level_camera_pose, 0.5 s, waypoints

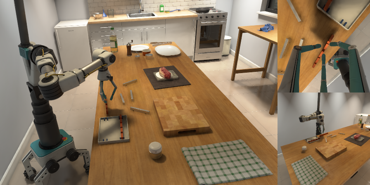R -230 703 1246, 4 100 0, -99 3 -17, 41, tips 0 -18 199, 27 16 199, -27 15 200. Base. Camera 783, -2 47 88, 100 4 0
R443676561504600500401503483041t500500500i500500500m500500500 B500500500

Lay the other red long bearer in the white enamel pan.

R437683574504600501402504483041t500499500i501500500
